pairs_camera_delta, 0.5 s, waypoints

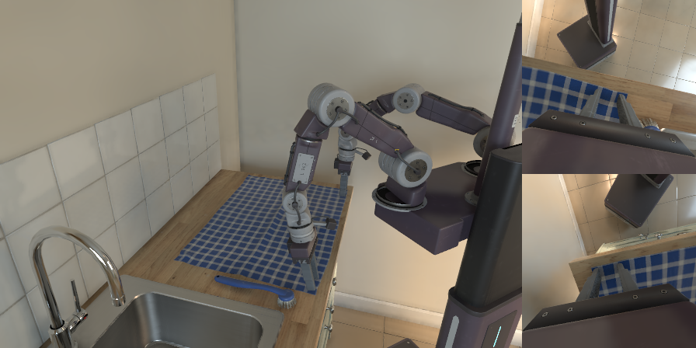R 339 68 1560, 1 90 43, -31 41 -86, 37. L 145 300 1068, 22 91 35, -32 41 -85, 37. Camera 744, -1 -90 -43

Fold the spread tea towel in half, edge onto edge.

R: position x=-2 y=+9 z=-7 rotation rx=-0.1 ry=+0.3 rz=-0.6 grip=-10 | L: position x=+3 y=+1 z=+8 rotation rx=+0.0 ry=+0.0 rz=-0.1 grip=-10
